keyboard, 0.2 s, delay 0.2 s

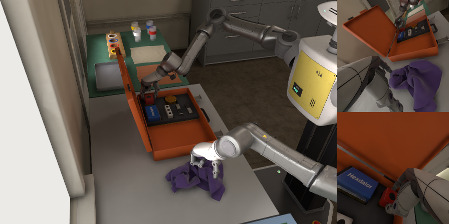R -103 871 1234, -9 100 -2, -98 -9 -18, 24, tips 14 21 134, 17 75 135, 7 48 67, -11 46 61. L 131 805 696, 1 100 0, 76 -1 -64, 63, tips 10 3 134, 17 -105 136, 7 -47 80, -11 -43 71. Base. Camera 938, 0 62 79, 100 0 0

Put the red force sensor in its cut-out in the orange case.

R> f4 w1 x15 L> x1
